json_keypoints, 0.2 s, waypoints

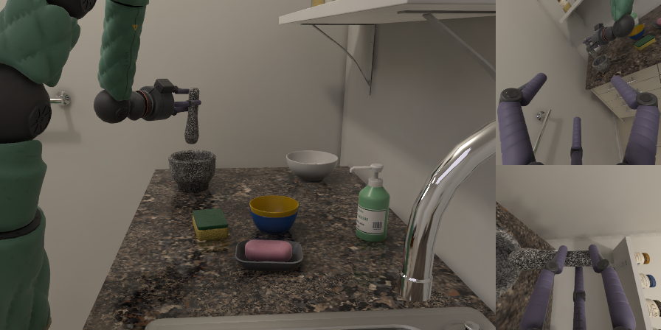R 565 -404 242, 77 -64 -7, 33 30 89, 39. L 497 79 329, 26 -96 -14, -95 -23 -20, 102. Camera -611 -480 410, 96 -6 -28, -7 -100 0
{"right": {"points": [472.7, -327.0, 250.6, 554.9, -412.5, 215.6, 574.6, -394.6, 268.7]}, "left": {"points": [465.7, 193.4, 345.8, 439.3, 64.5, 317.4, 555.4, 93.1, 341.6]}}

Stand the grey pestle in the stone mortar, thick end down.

{"right": {"points": [469.2, -321.9, 223.7, 555.7, -404.8, 200.3, 570.5, -388.1, 239.5]}, "left": {"points": [465.4, 193.2, 345.8, 439.0, 64.3, 317.4, 555.1, 92.8, 341.8]}}
